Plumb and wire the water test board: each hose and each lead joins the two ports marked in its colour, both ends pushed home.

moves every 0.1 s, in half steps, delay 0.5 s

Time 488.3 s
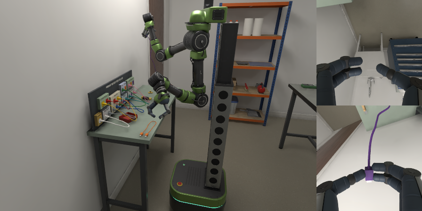C521 R476524773469579553443529423010t500486628i512513630m488512630e511566714 L499621512472580447589501455026t500522630i512479630m488479630e570615577

R542518354500488513500
R525512394498490509500
R512508444
hold
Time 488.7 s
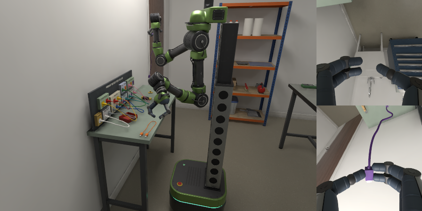C521 R491522750463569562435529430010t500486628i512513630m488512630e511575697 L499621512472580447589501455026t500522630i512479630m488479630e570615577

Rt500506498i500493496m500493497
hold
hold
R504498499
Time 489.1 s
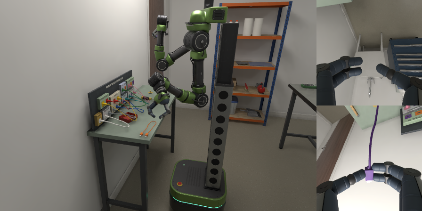C521 R497525728455565561437524427010t500486628i512513630m488512630e512578681 L499621511472580447589501455026t500522630i512479630m488479630e570615577

hold
R506498498
hold
hold
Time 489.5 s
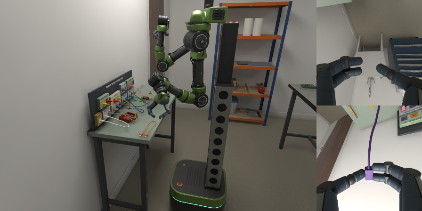C521 R497525727455566560437524426011t500485629i512513630m488512630e512578680 L499621512472580447589501455026t500522630i512479630m488479630e570615577

hold
hold
hold
hold
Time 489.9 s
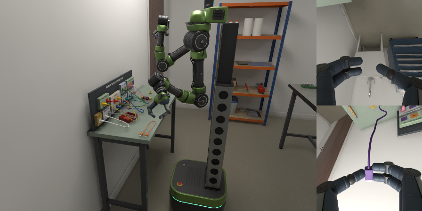C521 R497525727455566560437524426011t500485629i512513630m488512630e512578680 L499621512472580447589501455026t500522630i512479630m488479630e570615577

R501502448498488501500
R496508395496478499500
R491516352497468497500
R486524343497464490500
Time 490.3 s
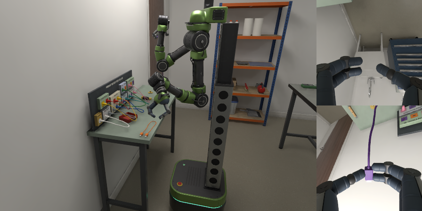C521 R497525727455566560437524426011t500485629i512513630m488512630e512578680 L499621512472580447589501455026t500522630i512479630m488479630e570615577

R486548356502464480500t500508496i500492496m500493496
R485576379507466473500t500509495i500491495m500492495
R486612425511474467500t500511494m500491495
R486638469512482465500
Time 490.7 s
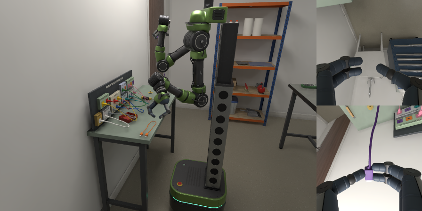C521 R497526720451566557441523422011t500485629i512513630m488512630e512578674 L499620512472580447589501455026t500522630i512479630m488479630e570615577

R481652499514490464500t500510495
R474656512512494465500i500490495
R466656520505492469500
R462654526494488473500
